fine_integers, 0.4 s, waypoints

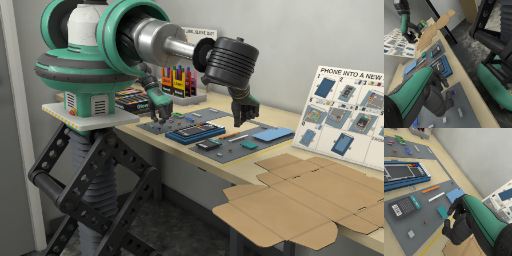R 389 -231 95, 1 0 -100, 90 43 1, 2, tips 17 34 107, 18 60 108, 6 43 75, -10 40 66, -21 39 60. L 313 129 33, 1 -1 -100, -5 100 -1, 2, tips 18 -34 106, 18 -60 108, 6 -43 74, -10 -40 66, -21 -39 59. Base. Camera -533 -1125 522, 59 74 -32, 78 -63 -1
38924,-23116,9512,16654,26521,162,247,1740,3409,10651,1831,5975,10795,611,4335,7462,-986,4037,6619,-2091,3937,5972,31296,12883,3348,-764,31299,-115,236,1767,-3412,10625,1832,-5975,10804,623,-4321,7416,-991,-4002,6601,-2087,-3890,5942,0,0,0

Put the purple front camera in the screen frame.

38934,-23116,9513,16653,26520,159,293,1730,3337,10664,1802,5927,10795,603,4380,7440,-924,4044,6623,-2061,3938,5982,31449,12896,1106,-597,31339,9,225,1765,-3382,10586,1832,-5981,10824,618,-4326,7431,-1022,-4006,6658,-2058,-3890,5946,8,-1,0
